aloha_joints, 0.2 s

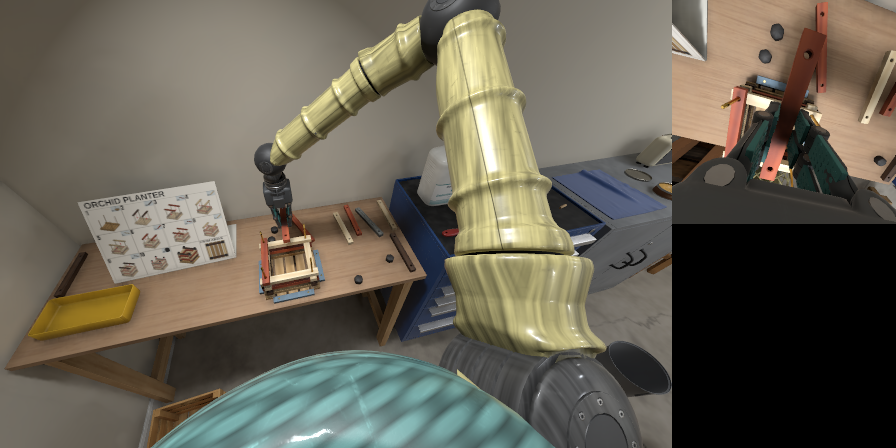R joints 125 27 36 106 116 50 -111, 725 -145 198, 1 0 -100, -24 -97 0, 21. Torso joints 793. Base. Head -27 46. Camera 122 -37 782, 62 -32 -72, -45 -89 0
[2.175, 0.463, 0.623, 1.855, 2.021, 0.868, -1.931, 0.19, 0.793, 0.000, 0.000, 0.000, -0.472, 0.803]

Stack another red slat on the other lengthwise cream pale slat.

[2.238, 0.528, 0.566, 1.986, 1.968, 0.842, -1.889, 0.00, 0.792, 0.000, 0.000, 0.000, -0.471, 0.803]
